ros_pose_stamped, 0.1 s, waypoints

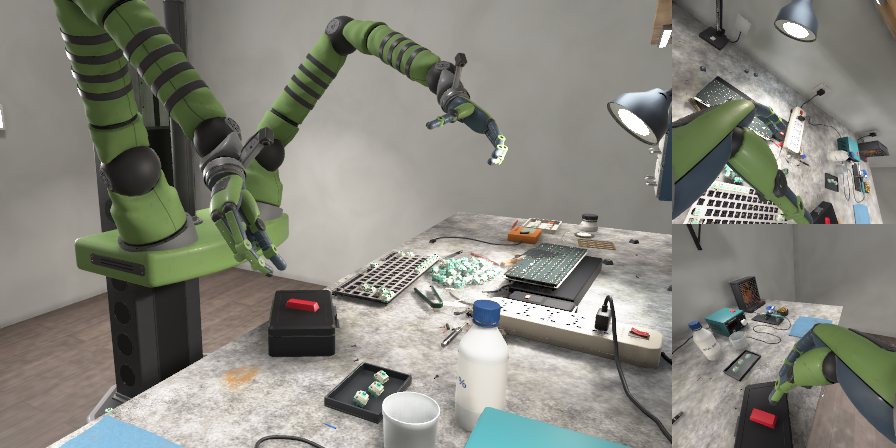R 571 -411 121, 59 10 -80, 22 -98 3, 11, tips 16 23 147, 15 62 144, 6 34 81. L 709 33 280, 3 -91 -42, -87 -23 43, 118, tips 15 27 141, 23 -110 144, 6 -110 144. Camera 1005 -985 345, -48 85 -22, 87 50 1
right_pose: {position: {x: 0.5708, y: -0.4111, z: 0.1212}, orientation: {x: -0.943, y: -0.108, z: -0.313, w: 0.018}}
right_gripper: {position: 0.0105}
right_thumb: {thumb_x: 0.0160, thumb_y: 0.0225, thumb_z: 0.1466}
right_index: {index_x: 0.0154, index_y: 0.0624, index_z: 0.1435}
right_middle: {middle_x: 0.0056, middle_y: 0.0337, middle_z: 0.0813}
left_pose: {position: {x: 0.7092, y: 0.0328, z: 0.2799}, orientation: {x: 0.729, y: -0.421, z: 0.284, w: 0.458}}
left_gripper: {position: 0.1181}
left_thumb: {thumb_x: 0.0151, thumb_y: 0.0275, thumb_z: 0.1409}
left_index: {index_x: 0.0232, index_y: -0.1102, index_z: 0.1438}
left_middle: {middle_x: 0.0061, middle_y: -0.1103, middle_z: 0.1437}

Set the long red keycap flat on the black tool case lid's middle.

right_pose: {position: {x: 0.5633, y: -0.4351, z: 0.1434}, orientation: {x: -0.942, y: -0.108, z: -0.318, w: 0.018}}
right_gripper: {position: 0.0102}
right_thumb: {thumb_x: 0.0151, thumb_y: 0.0191, thumb_z: 0.1455}
right_index: {index_x: 0.0153, index_y: 0.0629, index_z: 0.1435}
right_middle: {middle_x: 0.0057, middle_y: 0.0339, middle_z: 0.0824}
left_pose: {position: {x: 0.7093, y: 0.0328, z: 0.2796}, orientation: {x: 0.729, y: -0.421, z: 0.285, w: 0.458}}
